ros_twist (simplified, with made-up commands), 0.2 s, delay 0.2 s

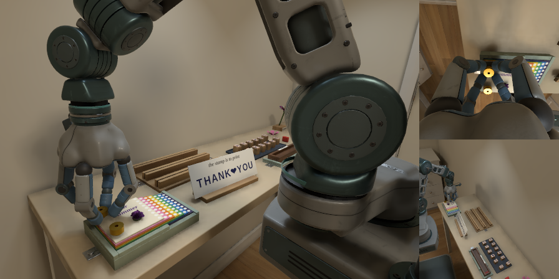R 358 382 860, 0 0 -100, -57 -82 0, 24, tips 0 -22 158, 21 0 157, 0 21 158, -22 0 158. Base. Camera -46 471 1106, 74 -61 -29, -63 -77 4

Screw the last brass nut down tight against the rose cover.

twist: {linear: {x: -0.001, y: -0.002, z: 0.010}, angular: {x: 0.00, y: 0.00, z: 2.05}}
gripper: {position: 0.037}
thumb: {thumb_x: 0.000, thumb_y: 0.000, thumb_z: 0.000}
index: {index_x: 0.000, index_y: 0.000, index_z: 0.000}
middle: {middle_x: 0.000, middle_y: -0.006, middle_z: 0.001}
ring: {ring_x: 0.005, ring_y: 0.000, ring_z: 0.003}
cmd_vel: {linear: {x: 0.000, y: 0.000}, angular: {z: 0.00}}
